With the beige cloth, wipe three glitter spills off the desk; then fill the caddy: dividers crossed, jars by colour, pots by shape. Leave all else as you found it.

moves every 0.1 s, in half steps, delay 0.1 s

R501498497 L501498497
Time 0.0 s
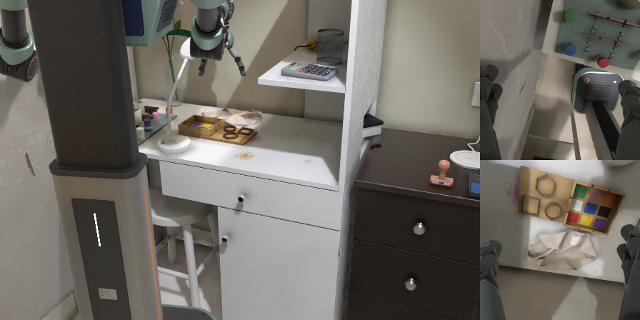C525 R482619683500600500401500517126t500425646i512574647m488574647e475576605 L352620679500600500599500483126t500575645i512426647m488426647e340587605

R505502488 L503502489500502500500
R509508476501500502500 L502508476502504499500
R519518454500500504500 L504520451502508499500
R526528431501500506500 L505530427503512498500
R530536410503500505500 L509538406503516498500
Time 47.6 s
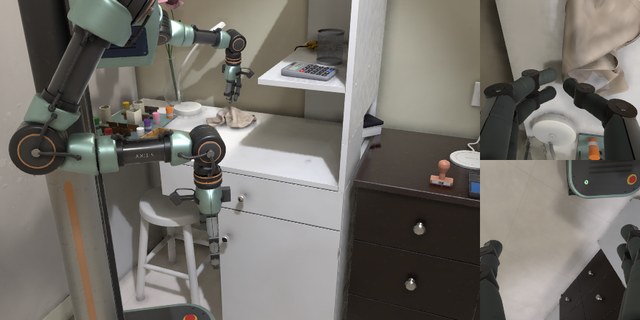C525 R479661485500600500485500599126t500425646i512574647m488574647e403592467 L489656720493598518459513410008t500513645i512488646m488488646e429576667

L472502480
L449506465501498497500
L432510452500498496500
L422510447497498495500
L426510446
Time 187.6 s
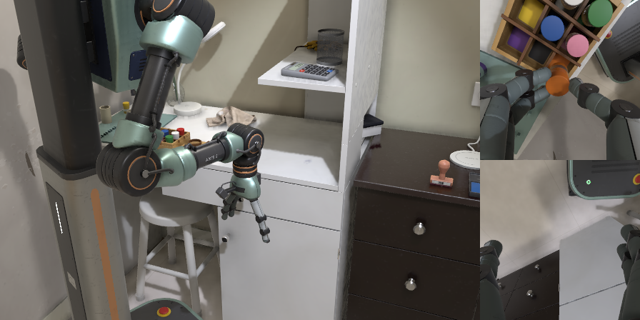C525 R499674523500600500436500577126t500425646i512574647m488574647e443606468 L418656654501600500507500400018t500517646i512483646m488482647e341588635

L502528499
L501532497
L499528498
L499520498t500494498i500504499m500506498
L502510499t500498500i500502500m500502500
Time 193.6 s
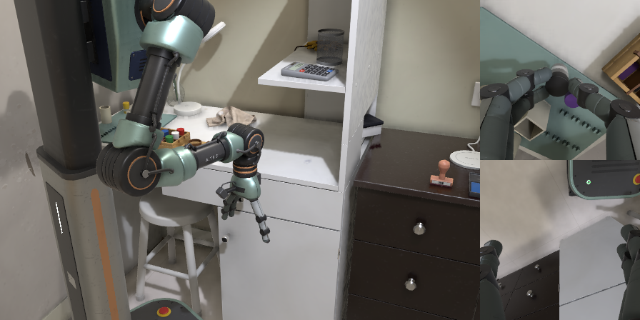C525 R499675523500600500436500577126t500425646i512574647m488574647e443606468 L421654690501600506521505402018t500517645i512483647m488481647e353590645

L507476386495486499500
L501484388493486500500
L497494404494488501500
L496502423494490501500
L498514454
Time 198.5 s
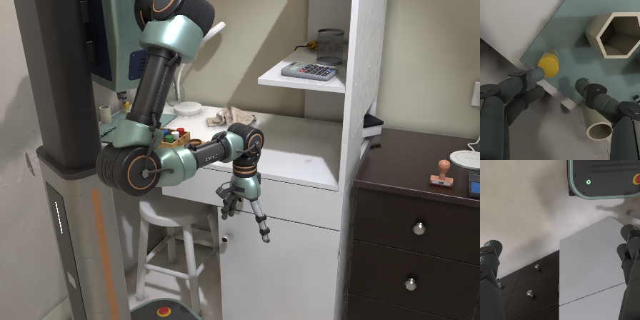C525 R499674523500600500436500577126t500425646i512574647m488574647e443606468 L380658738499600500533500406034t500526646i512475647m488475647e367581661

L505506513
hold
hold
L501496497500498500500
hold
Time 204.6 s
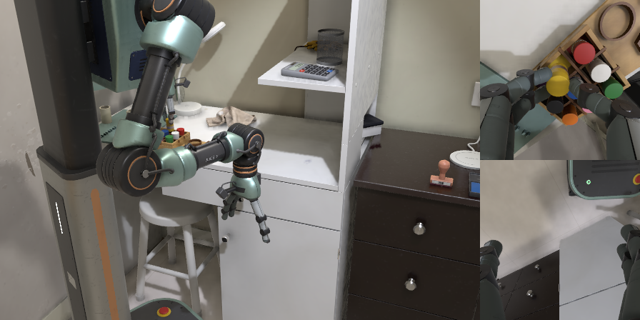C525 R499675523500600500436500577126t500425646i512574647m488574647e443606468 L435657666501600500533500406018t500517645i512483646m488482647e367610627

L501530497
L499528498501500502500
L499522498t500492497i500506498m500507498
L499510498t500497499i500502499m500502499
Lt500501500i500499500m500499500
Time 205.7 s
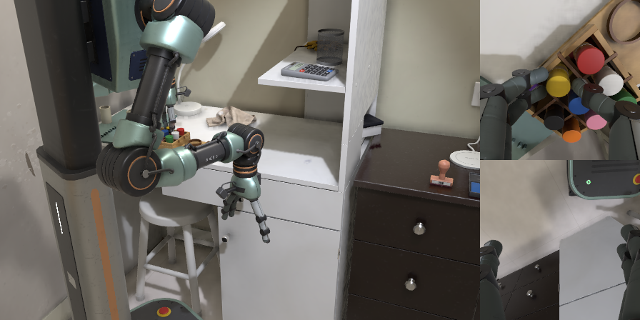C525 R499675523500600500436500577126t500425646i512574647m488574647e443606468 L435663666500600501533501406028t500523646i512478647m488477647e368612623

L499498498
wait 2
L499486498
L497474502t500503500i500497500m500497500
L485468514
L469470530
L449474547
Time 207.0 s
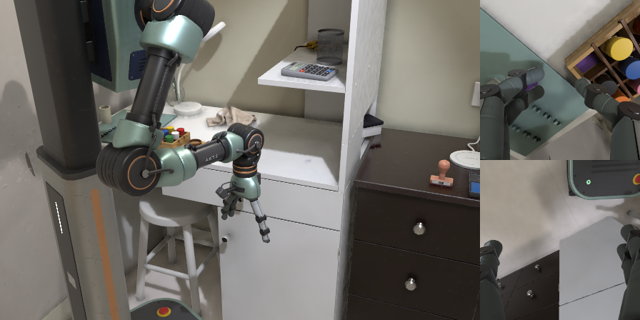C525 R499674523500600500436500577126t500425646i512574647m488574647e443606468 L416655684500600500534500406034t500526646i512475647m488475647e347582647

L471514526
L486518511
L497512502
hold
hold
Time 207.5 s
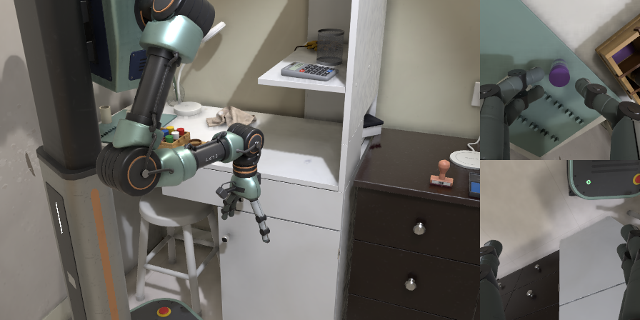C525 R499674523500600500436500577126t500425646i512574647m488574647e443606468 L411659689501600500534500406034t500526646i512475647m488475647e346580648

L501498497
hold
hold
hold
L500498496
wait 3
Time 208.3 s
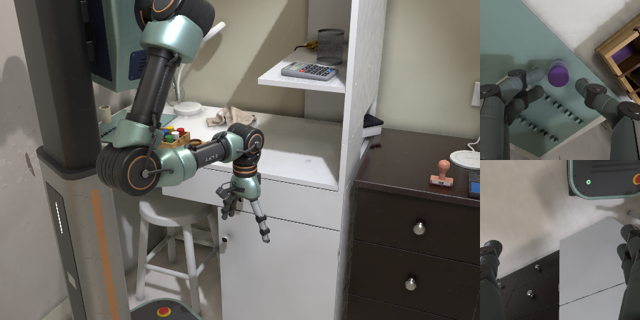C525 R499674523500600500436500577126t500425646i512574647m488574647e443606468 L411659689500600500534500406034t500526646i512475647m488475647e346580648

L500510500
L502520499498500501500t500495500i500505500m500505500
L502524499t500494500m500506500
L501520497t500494500i500505500m500506500
L501510497t500494500i500506500m500506500
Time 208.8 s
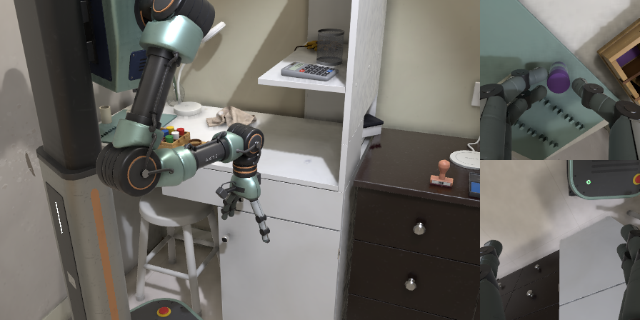C525 R499674523500600500436500577126t500425646i512574647m488574647e443606468 L411664689500600499534499406023t500520646i512480647m488480647e348586645

L501502497t500494500i500505500m500506500
Lt500499500i500506500m500501500
Lt500497499i500502499m500503499
Lt500492497i500505498m500506498
Lt500488495i500506497m500509497
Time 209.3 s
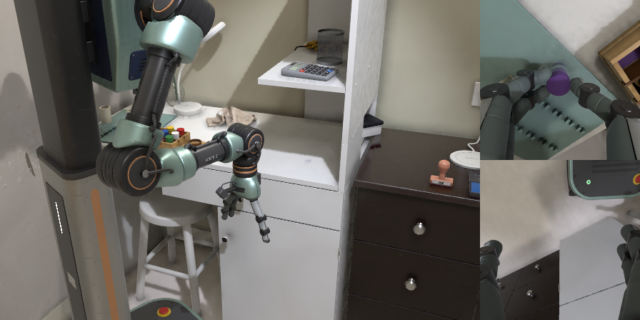C525 R499674523500600500436500577126t500425646i512574647m488574647e443606468 L411664689500600499534499406019t500518646i512483647m488482647e348587644

Lt500491497m500507498
Lt500492497m500507497
L501496497
L501486497
L505474492
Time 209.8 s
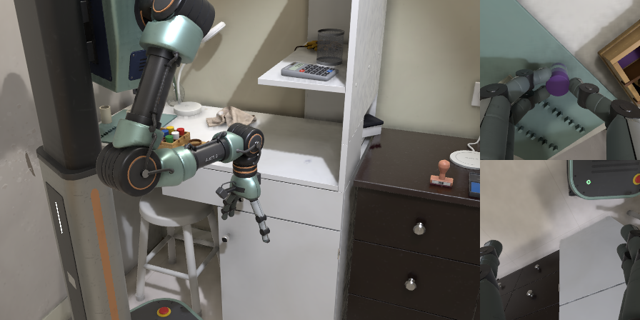C525 R499674523500600500436500577126t500425646i512574647m488574647e443606468 L411663689500600499534499406018t500517646i512483646m488482647e348586645

L516460476t500491497m500508498
L530452457
L545450438502502499500i500507498
L553454429m500508497
L549472434500502500500
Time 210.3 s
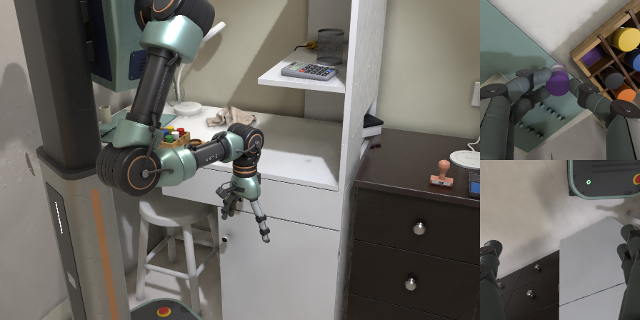C525 R499674523500600500436500577126t500425646i512574647m488574647e443606468 L420652678500600500533500406018t500517646i512483646m488482647e347585645

L541492448t500490496
L524512467m500508497
L511520487
L502516496i500508497m500509497
Lt500490496
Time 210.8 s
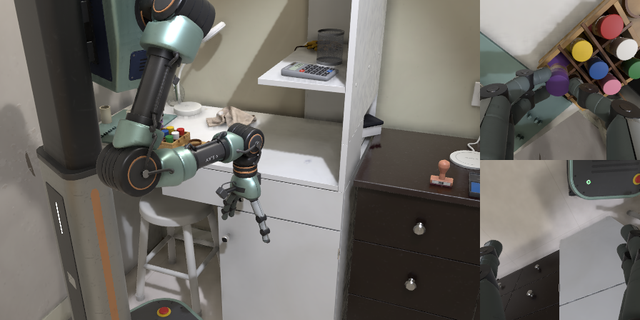C525 R499674523500600500436500577126t500425646i512574647m488574647e443606468 L426654670500600500533500406018t500517645i512483647m488482647e354598637

L499500498
Lt500489496
L499500498
L500508500
L502518499
L502526499
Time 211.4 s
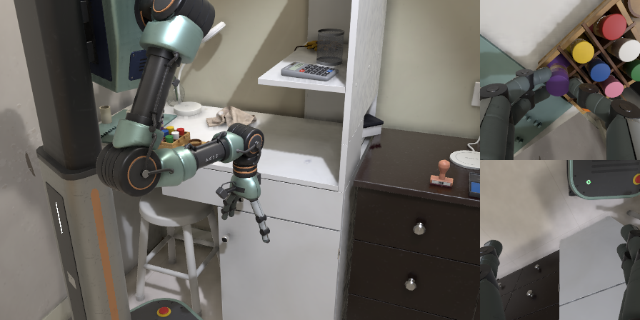C525 R499674523500600500436500577126t500425646i512574647m488574647e443606468 L426657670500600500533500406018t500517645i512483646m488482647e354599635

L502528499
L500528500
L499522498t500492497i500506498m500507498
L499512498t500497499i500502499m500502499
Lt500501500i500499500m500499500
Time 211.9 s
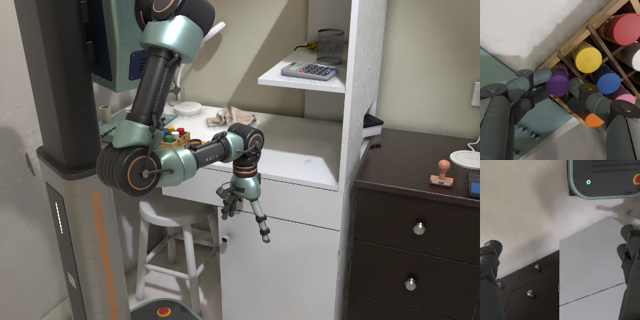C525 R499674523500600500436500577126t500425646i512574647m488574647e443606468 L426663670500600500533500406019t500518646i512482646m488481647e356603631

Lt500502500i500498500m500498500
Lt500503500i500497500m500497500
Lt500503500i500497500m500497500
hold
Lt500502500
hold
Lt500501500
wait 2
L500488500
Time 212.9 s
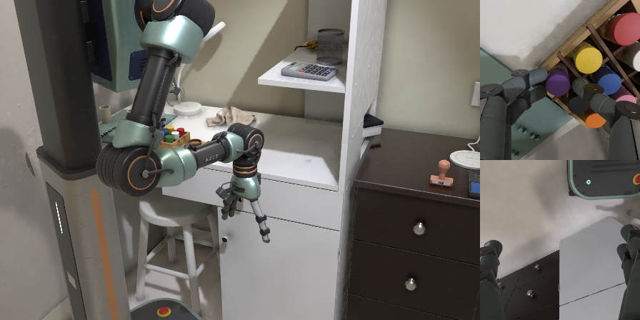C525 R499674523500600500436500577126t500425646i512574647m488574647e443606468 L426663670500600500533500406028t500523646i512478647m488478647e356603631

L499478498500502500500
L497474502500508500500
L493480504497514502500t500504500i500496500m500497500
L487482510495524503500t500512500i500488500m500489500
L484484512493532504500
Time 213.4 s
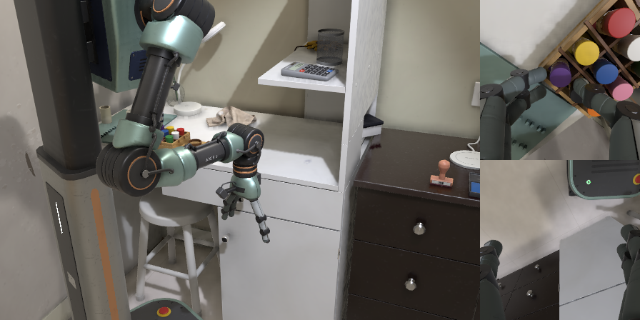C525 R499675523500600500436500577126t500425646i512574647m488574647e443606468 L424657672499600498520498402041t500530646i512472647m488472647e354599636

L481488516491536505500
L481490516489538504500
L482490513490538503500
L480492514490538503500
L480494514489540502500
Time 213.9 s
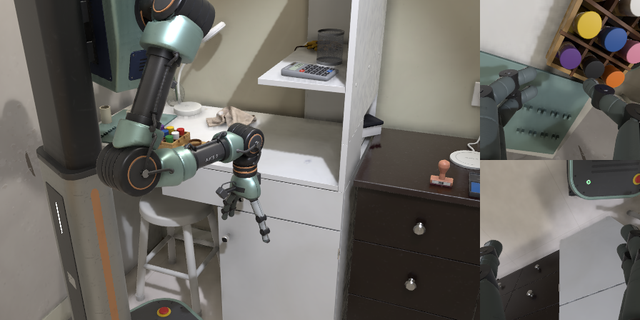C525 R499674523500600500436500577126t500425646i512574647m488574647e443606468 L419655675494599491490490401051t500535646i512467647m488467647e354595642

L481496516489540502500
L481498516489538502500
L481498516488538500500
L481498516488538500500
L481500516490538499500
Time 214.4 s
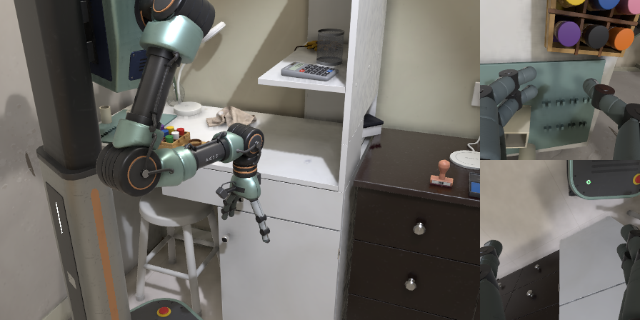C525 R499674523500600500436500577126t500425646i512574647m488574647e443606468 L414655680489598484458481412051t500535646i512466647m488467647e355593645

L482500513488538500500
L481500516487538498500
L481500516489538497500
L481502516489538497500
L484500516488538495500
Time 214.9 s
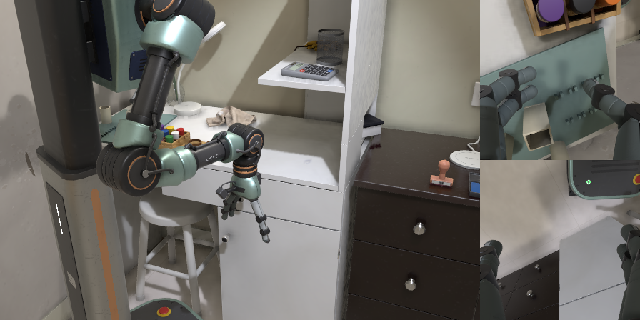C525 R499674523500600500436500577126t500425646i512574647m488574647e443606468 L409656684484596478430474433051t500535646i512466647m488467647e357593647

L484500516488536495500
L482500517488538495500
L484502516488538495500
L484500516487538494500
L484498516487536494500
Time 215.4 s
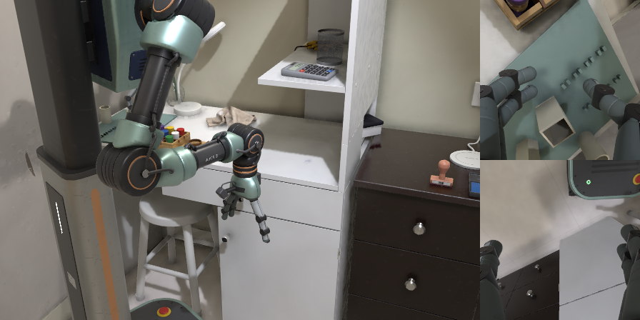C525 R499674523500600500436500577126t500425646i512574647m488574647e443606468 L405656689481594473411471463051t500535646i512466647m488467647e361593648

L484498516489536493500
L485498518488536491500
L486496520488538491500
L486494520488538491500
L488494519488538488500
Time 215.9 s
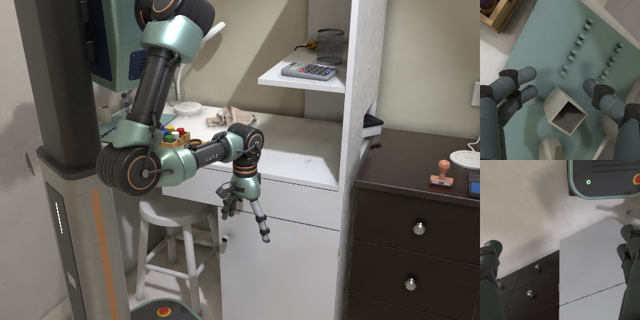C525 R499674523500600500436500577126t500425646i512574647m488574647e443606468 L401656694478592469403476497051t500535646i512466647m488467647e364593651

L488494519488536488500
L487494522488536488500
L489494521490536487500
L490492522490538487500
L492492521490536487500
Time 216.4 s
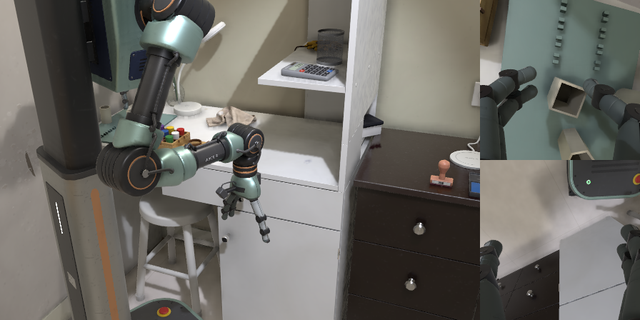C525 R499674523500600500436500577126t500425646i512574647m488574647e443606468 L398655700478592466406489531051t500535646i512466647m488467647e367592653

L492494518490534487500
L491496517491530489500
L494496513495522491500
L498496508497516495500
L498496504
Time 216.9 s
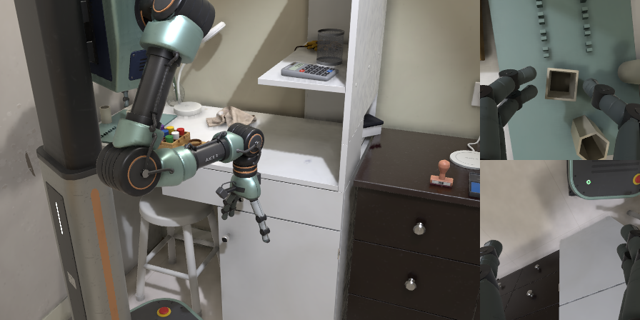C525 R499674523500600500436500577126t500425646i512574647m488574647e443606468 L397654704478591465415500552051t500535646i512466647m488467647e370591656

L499498498
L499498498500500500500
hold
hold
L500508496
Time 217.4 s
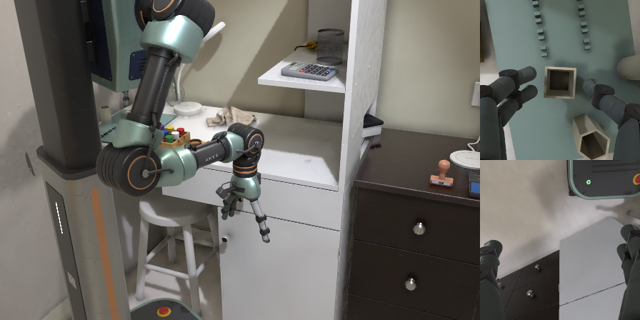C525 R499674523500600500436500577126t500425646i512574647m488574647e443606468 L397654704478591465415500553051t500535646i512466647m488467647e371591656

L500516496
L500522496
L501520497502500499500t500495500i500504500m500505500
L501520497i500505500m500506500
L499514498t500495500i500505500m500506500
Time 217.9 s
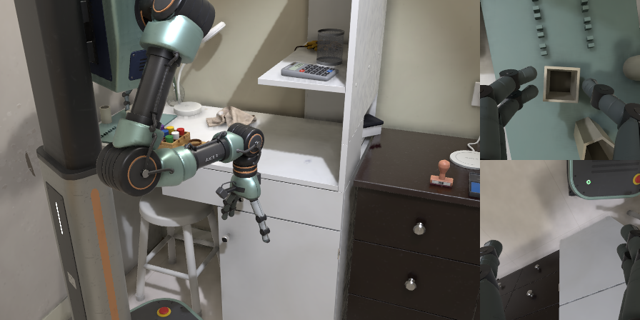C525 R499674523500600500436500577126t500425646i512574647m488574647e443606468 L397660704478591465415500553045t500531646i512469647m488470647e373593655

L500508500t500494500i500505500m500506500
Lt500494500i500505500m500506500
Lt500497500i500505500m500503500
Li500501499m500502499
Lt500493498i500504499m500506498
Lt500488496i500507498m500509497
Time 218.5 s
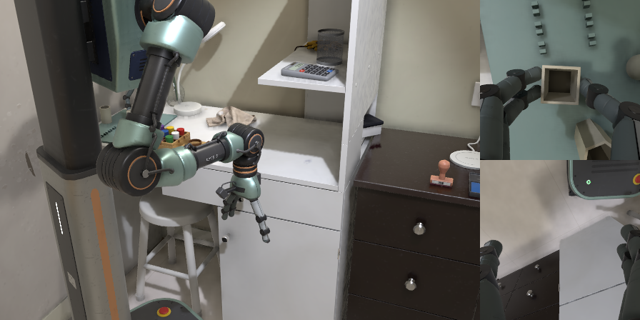C525 R499675523500600500436500577126t500425646i512574647m488574647e443606468 L397661704478591466415500553037t500528646i512473647m488474647e373593655

Lt500484495i500510498m500512497
hold
L500496496t500486496i500510497
L500488496
L504482495500498500500
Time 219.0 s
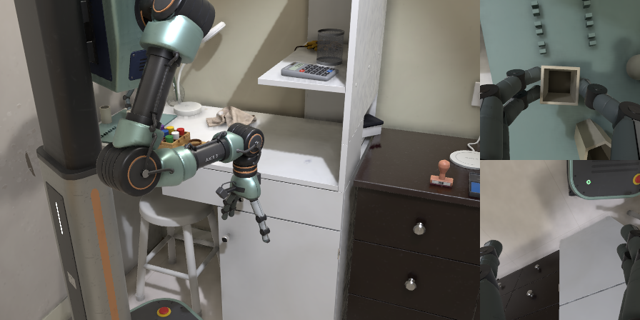C525 R499674523500600500436500577126t500425646i512574647m488574647e443606468 L397661704478591466415500553035t500526645i512474646m488474647e373593655

L515480491502492499500
L528482484502486499500
L546484475503478501500
L562488468503470501500
L571492463504464500500
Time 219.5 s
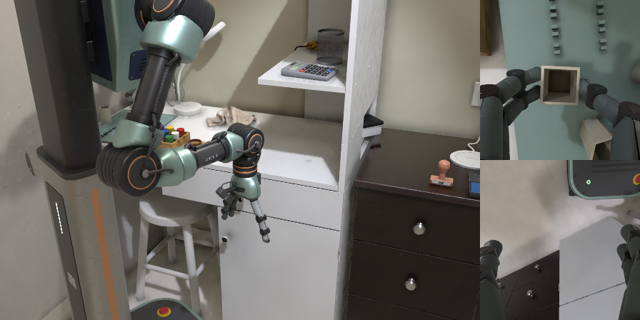C525 R499674523500600500436500577126t500425646i512574647m488574647e443606468 L406657700484592464408499540035t500526645i512474646m488474647e373594654

L576494460504462500500
L578494458504462500500
L576494460504462500500
L574490461504460500500
L571488463504460500500
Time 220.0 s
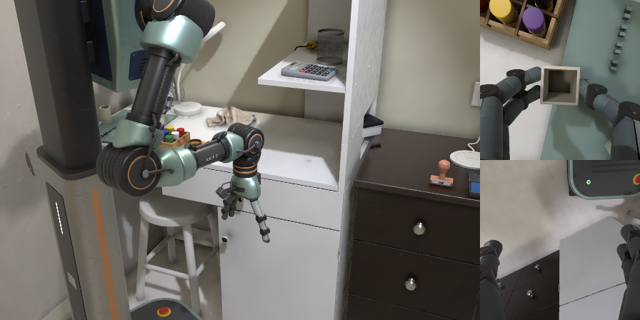C525 R499675523500600500436500577126t500425646i512574647m488574647e443606468 L424656691494593465401498511035t500526645i512474646m488474647e377599650

L570484461505460497500
L565482461505460497500
L563480460503460498500
L563480460503462498500
L561482457502462496500
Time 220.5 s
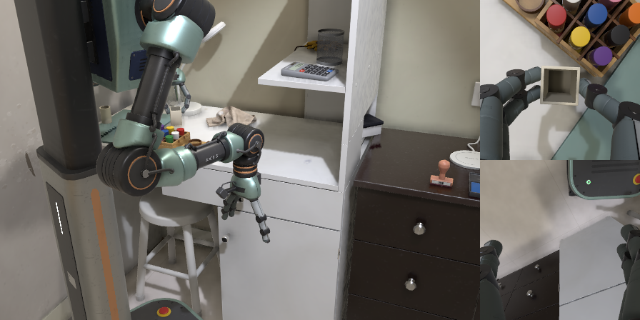C525 R499674523500600500436500577126t500425646i512574647m488574647e443606468 L442652681507595469403499475035t500526645i512474646m488474647e380604645

L557484455501460497500
L551488453500460496500
L549492450500460496500
L544498446498462497500
L542502442497462495500
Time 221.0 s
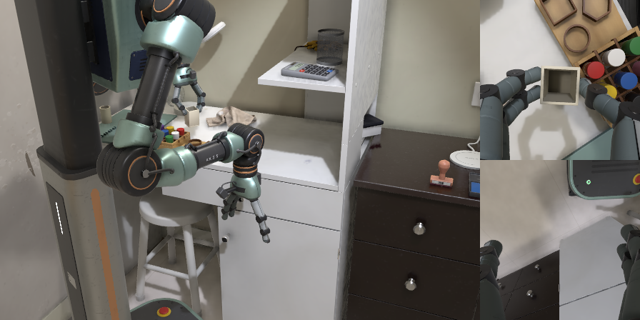C525 R499675523500600500436500577126t500425646i512574647m488574647e443606468 L456649670520595475417502444035t500526645i512474646m488474647e383610636

L537508441495462496500
L536510439495460496500
L534512440495460496500
L531514439494462494500
L526514445494468494500
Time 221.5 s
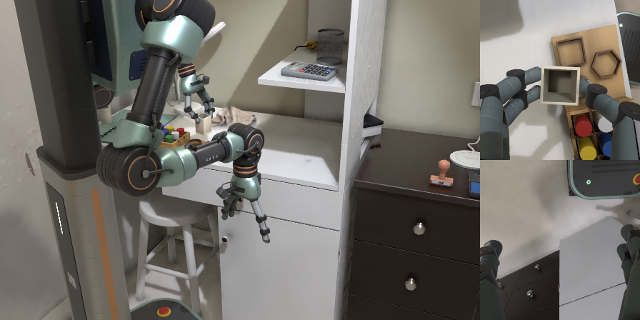C525 R499675523500600500436500577126t500425646i512574647m488574647e443606468 L466652655531593480442502419035t500526645i512474646m488474647e385617621

L522514454495474496500
L513514471496484498500
L507516484497492499500
hold
hold
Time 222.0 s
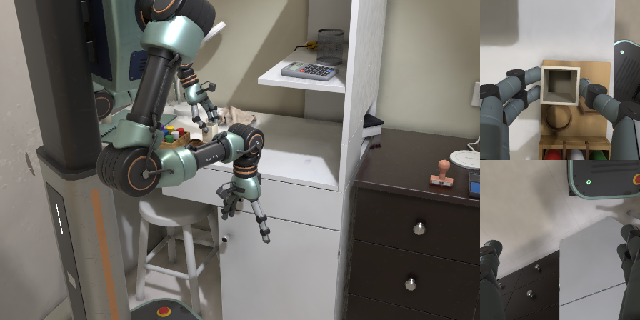C525 R499675523500600500436500577126t500425646i512574647m488574647e443606468 L471656647537591482456500410035t500526645i512474646m488474647e387619611

hold
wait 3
L498500501
hold
hold
hold
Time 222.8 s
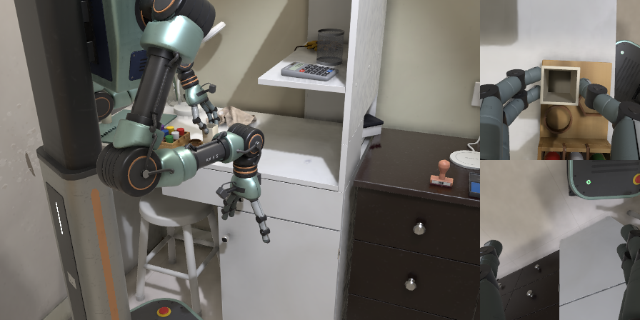C525 R499675523500600500436500577126t500425646i512574647m488574647e443606468 L471656647537591482456500410035t500526645i512474646m488474647e387619611

L499502498500498500500
L501506497501498502500
L501510497
L499510498
L497510499
L497510499
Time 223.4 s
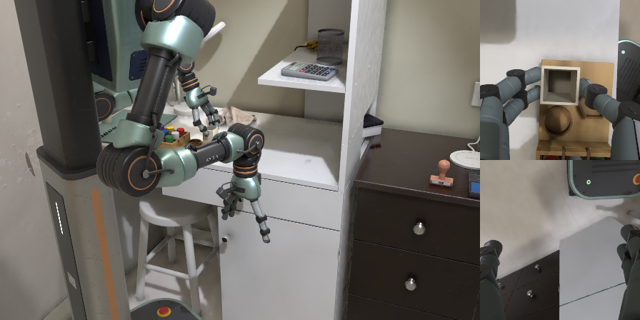C525 R499675523500600500436500577126t500425646i512574647m488574647e443606468 L471659647536592483457500410035t500526645i512474646m488474647e387620610

hold
hold
L500498500502500499500
hold
hold
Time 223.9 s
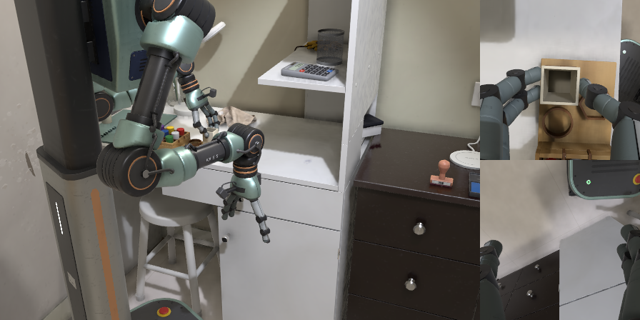C525 R499675523500600500436500577126t500425646i512574647m488574647e443606468 L471660647537592484457501410037t500528646i512473646m488473647e387620610

Lt500490497i500508498m500509498
Lt500497499i500503499m500503499
Lt500501500i500499500m500499500
Lt500502500i500498500m500498500
Lt500503500i500497500m500497500
Lt500503500i500496500m500497500
Li500498500m500497500
hold
L499496498
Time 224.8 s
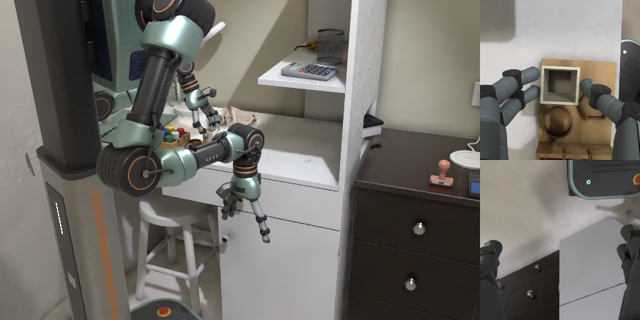C525 R499675523500600500436500577126t500425646i512574647m488574647e443606468 L471660647537592484457501410044t500531646i512470646m488470647e387620610

L499484498
L497472502t500504500i500497500m500497500
L485466514500498500500
L466468529497496499500t500503500i500497500
L444474550497496499500
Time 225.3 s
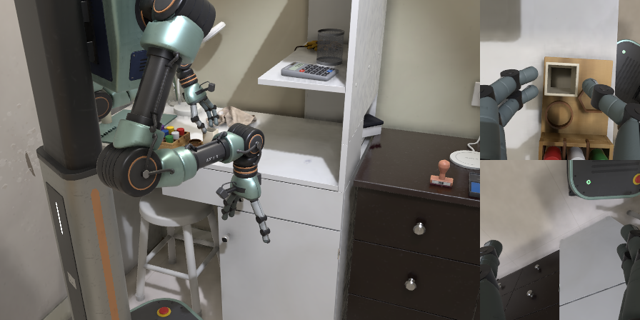C525 R499675523500600500436500577126t500425646i512574647m488574647e443606468 L468654650537592484458501409050t500534646i512467646m488467647e383618615

L427480569498494497500
L420488580498492497500
L419492583498492497500
L422496584501492497500
L425500584501492497500
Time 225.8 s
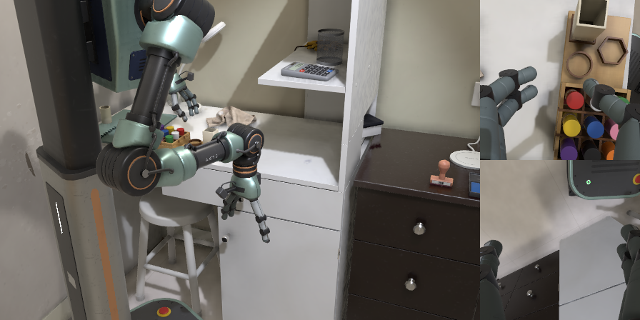C525 R499674523500600500436500577126t500425646i512574647m488574647e443606468 L448651670540590485464500407051t500535646i512467646m488467647e356598639

L423502585501490497500
L423502585500490496500
L421502586499492498500
L425504584499492498500
L426502586501492497500
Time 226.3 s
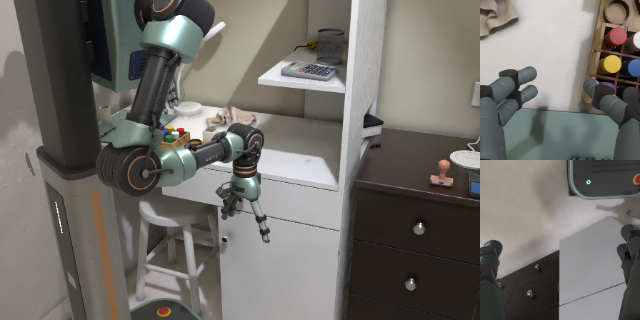C525 R499674523500600500436500577126t500425646i512574647m488574647e443606468 L428652692543589487471500404051t500535646i512467646m488467647e345575651

L425502584502490499500
L423498585501490502500
L424494583501490502500
L422490581502488503500
L423490578501488506500
